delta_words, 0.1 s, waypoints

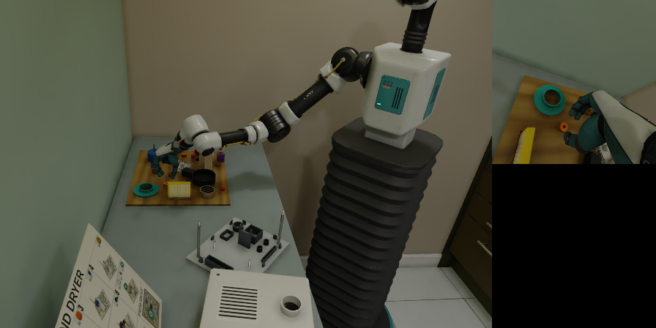R -229 702 1165, 0 100 0, -94 0 34, 30, tips 15 24 124, 23 70 125, 6 70 125, -10 40 66, -21 39 59. Base. Camera 761, 4 48 88, 100 -8 0

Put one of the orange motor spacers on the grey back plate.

R left 1 down 9 away 1 tipaway 0 open 1t500500500i500500500m500500500r500500499l501500499 B500500500
